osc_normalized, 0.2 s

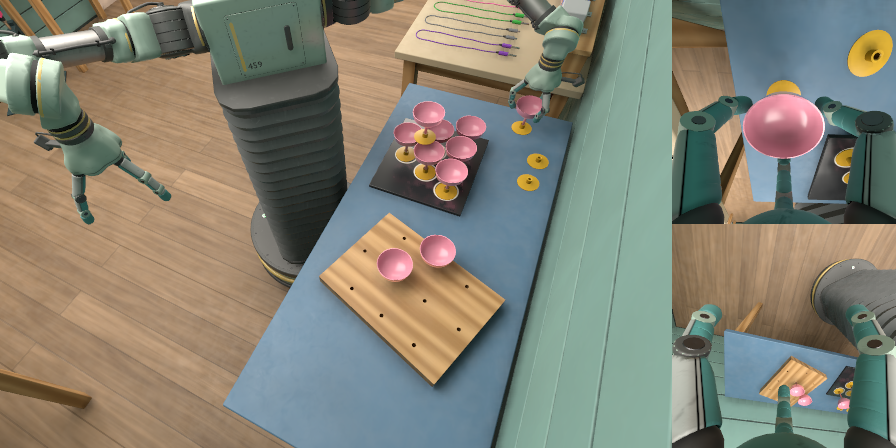R 437 -329 386, 0 0 -100, -57 82 0, 142, tips 0 -82 147, 71 41 147, -71 41 147. L 188 735 85, 0 -1 -100, 99 -11 0, 80, tips 0 47 146, 42 -24 147, -42 -24 147. Base. Camera 986 0 952, -54 6 -84, 23 97 -8

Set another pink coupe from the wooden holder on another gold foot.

[0.000, 0.000, 0.000, 0.000, 0.000, 0.000, -1.00, 0.000, 0.000, 0.000, 0.000, 0.000, 0.000, 0.000, 0.000, 0.000, -0.002, -0.002, -0.189, 0.000, 0.000, 0.000, -0.19, 0.000, 0.006, 0.000, 0.000, 0.000, 0.000, 0.000, 0.000, 0.000, 0.000, 0.000, 0.000]
